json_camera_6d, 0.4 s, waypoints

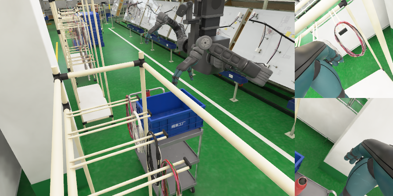R 51 -503 1717, 5 86 50, -92 23 -31, 96, tips 15 -12 123, 21 106 124, 4 106 125, -13 107 122. L 197 -96 1065, 5 86 50, 92 -23 31, 96, tips 15 12 123, 21 -106 124, 4 -106 125, -13 -107 122. Base. Camera 1972, -5 -86 -50
{"right": {"position": [0.051, -0.503, 1.717], "rotation": [0.383, 0.447, -0.809, -0.922, 0.233, -0.308], "gripper": 0.096, "thumb": [0.015, -0.012, 0.123], "index": [0.021, 0.106, 0.124], "middle": [0.004, 0.106, 0.125], "ring": [-0.013, 0.107, 0.122]}, "left": {"position": [0.197, -0.096, 1.065], "rotation": [-0.384, -0.448, 0.808, 0.922, -0.234, 0.309], "gripper": 0.096, "thumb": [0.015, 0.012, 0.123], "index": [0.021, -0.106, 0.124], "middle": [0.004, -0.106, 0.125], "ring": [-0.013, -0.107, 0.122]}, "base": [0.000, 0.000, 0.000]}

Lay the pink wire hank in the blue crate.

{"right": {"position": [0.051, -0.503, 1.717], "rotation": [0.383, 0.447, -0.808, -0.922, 0.232, -0.308], "gripper": 0.096, "thumb": [0.015, -0.012, 0.123], "index": [0.021, 0.106, 0.124], "middle": [0.004, 0.106, 0.125], "ring": [-0.013, 0.107, 0.122]}, "left": {"position": [0.197, -0.096, 1.064], "rotation": [-0.384, -0.448, 0.808, 0.922, -0.233, 0.309], "gripper": 0.096, "thumb": [0.015, 0.012, 0.123], "index": [0.021, -0.106, 0.124], "middle": [0.004, -0.106, 0.125], "ring": [-0.013, -0.107, 0.122]}, "base": [0.001, -0.076, 0.002]}
